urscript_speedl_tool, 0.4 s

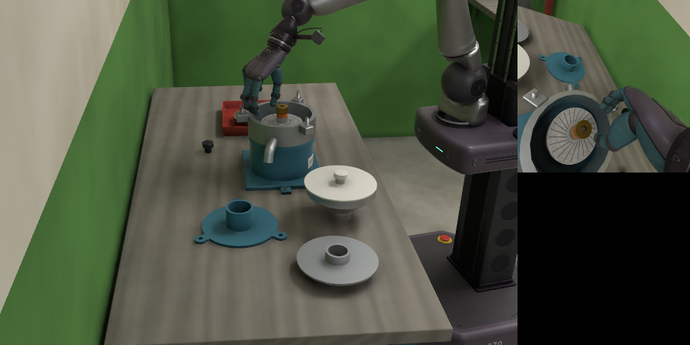R 12 610 1461, 0 100 0, -77 0 -64, 46, tips 10 17 124, 23 78 125, 7 78 125, -10 40 66, -21 39 59. Base. Camera 784, 0 48 88, 100 0 0

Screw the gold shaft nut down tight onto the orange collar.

speedl(in_tool([0.064, -0.052, -0.003, 0.00, 0.00, -0.43]), a=5)
rq_move(128)
set_thumb([0.005, -0.001, 0.001])
set_index([0.000, 0.000, 0.000])
set_middle([0.000, 0.000, 0.000])
set_ring([0.000, 0.000, 0.000])
set_little([0.000, 0.000, 0.000])
set_base([0.000, 0.000, 0.000])
